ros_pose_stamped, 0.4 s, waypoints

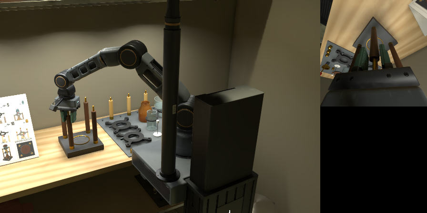R 462 364 190, 0 0 -100, 65 76 0, 30. Base. Camera -929 735 880, 78 -47 -41, -51 -86 2
pose: {position: {x: 0.4617, y: 0.3641, z: 0.1902}, orientation: {x: 0.347, y: 0.938, z: 0.002, w: 0.001}}
gripper: {position: 0.0303}
base: {forward: 0.0000, left: 0.0000, turn_left: 0.000}

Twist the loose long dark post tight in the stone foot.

pose: {position: {x: 0.4614, y: 0.3645, z: 0.1901}, orientation: {x: -0.119, y: 0.993, z: 0.002, w: 0.000}}
base: {forward: -0.0001, left: 0.0000, turn_left: 0.000}
